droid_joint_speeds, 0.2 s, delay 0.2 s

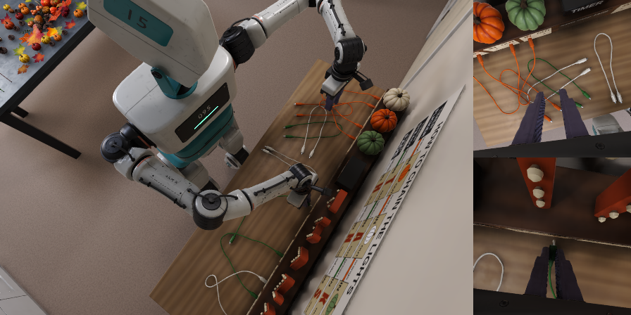R joints 91 -7 -115 68 86 -62 70, 523 82 40, 25 3 -97, 15 -99 0, 11. L joints 122 81 -108 120 99 -96 39, 369 370 232, 6 0 -100, 0 -100 0, 26. Torso joints 382. Base. Camera 525 -169 1123, -28 18 -94, 72 69 -9

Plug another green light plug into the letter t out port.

[-0.01, 0.00, 0.00, -0.03, 0.00, 0.00, -0.03, 1.00, 0.00, 0.00, 0.00, 0.00, 0.00, 0.00, 0.00, 0.80, 0.000, 0.000, 0.000, 0.00]
